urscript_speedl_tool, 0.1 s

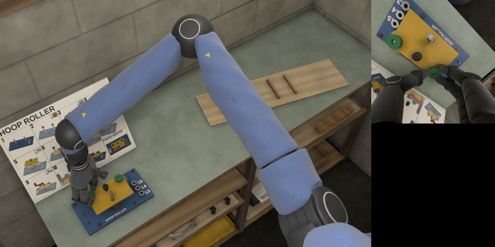R -345 1327 746, 0 100 0, -31 0 -95, 17, tips 0 -21 176, 15 19 178, -15 17 177. Base. Camera 1407, -1 79 62, 100 2 0

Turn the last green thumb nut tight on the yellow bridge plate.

speedl(in_tool([0.007, -0.002, 0.000, 0.00, -0.01, 1.85]), a=5)
rq_move(252)
set_thumb([0.000, 0.000, 0.000])
set_index([0.000, 0.000, 0.000])
set_middle([0.000, 0.000, 0.000])
set_base([0.000, 0.000, 0.00])
